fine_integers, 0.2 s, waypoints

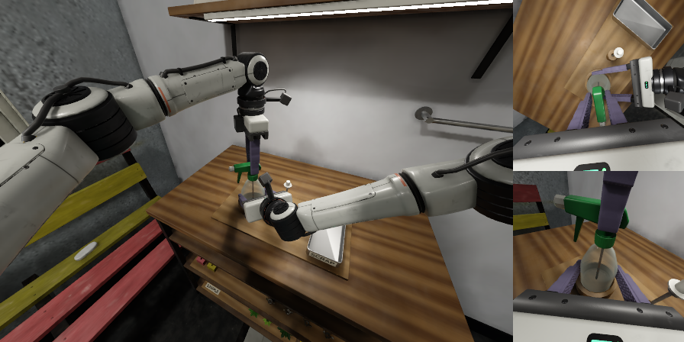R 580 99 68, 75 43 -50, 50 -87 0, 78. L 581 100 187, 0 0 -100, -90 -44 0, 32. Base. Head 10 36. Camera 156 15 487, 79 14 -59, 17 -99 0
57966,9947,6820,-24344,-6474,-14065,7810,58086,9995,18675,-26669,16592,-27,3223,0,0,0,1708,6327

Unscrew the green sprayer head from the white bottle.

57992,9933,6830,-24342,-6467,-14059,7347,58081,9998,18651,-26646,16626,-20,4379,1,0,0,1721,6322
